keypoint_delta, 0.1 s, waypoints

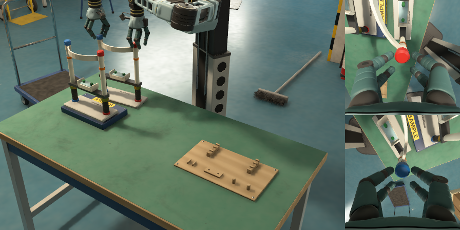R -354 732 1919, 0 100 0, -86 0 -52, 33, tips 18 -25 131, 19 25 131, -19 24 131, -19 -24 131. L -152 733 1801, 0 100 -1, 46 0 89, 33, tips 19 25 131, 19 -25 131, -19 -24 131, -19 25 131. Base. Camera 1787, 0 52 85, 100 0 0

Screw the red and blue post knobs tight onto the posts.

R494500492472500518526500483t500500500i500500500m500500500r500500500 L501500511469500509533500489t500500499i500500500m500500500r500500501 B500500500
